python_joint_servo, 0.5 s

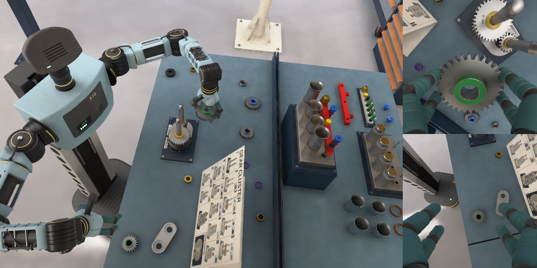R joints 83 72 -58 97 122 -105 25, 424 -286 1164, -10 50 -86, 98 19 -1, 79, tips 19 -48 131, 19 48 131, -19 48 131, -19 -48 131. L joints 94 59 -76 99 94 -106 21, 481 290 1104, 0 0 -100, -94 33 0, 75, tips 21 45 131, 19 -46 131, -19 -49 131, -19 46 131. Torso joints 733. Base. Camera 819 -418 2113, -25 49 -83, 87 49 3
right.servo_j([1.448, 1.255, -1.004, 1.699, 2.126, -1.838, 0.442])
right.gripper.move(0.079)
right.move_thumb(0.019, -0.048, 0.131)
right.move_index(0.019, 0.048, 0.131)
right.move_middle(-0.019, 0.048, 0.131)
right.move_ring(-0.019, -0.048, 0.131)
left.servo_j([1.640, 1.023, -1.335, 1.720, 1.649, -1.859, 0.373])
left.gripper.move(0.075)
left.move_thumb(0.021, 0.045, 0.131)
left.move_index(0.019, -0.046, 0.131)
left.move_middle(-0.019, -0.049, 0.131)
left.move_ring(-0.019, 0.046, 0.131)
torso.move(0.733)
base.move(0.000, 0.000, 0.000)

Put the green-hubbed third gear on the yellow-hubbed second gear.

right.servo_j([1.449, 1.243, -1.007, 1.691, 2.120, -1.838, 0.445])
right.gripper.move(0.080)
left.servo_j([1.640, 1.019, -1.335, 1.705, 1.648, -1.860, 0.363])
left.gripper.move(0.061)
left.move_thumb(0.017, 0.021, 0.129)
left.move_index(0.022, -0.009, 0.125)
left.move_middle(-0.016, -0.008, 0.125)
left.move_ring(-0.016, 0.008, 0.124)
base.move(-0.075, -0.064, 0.000)
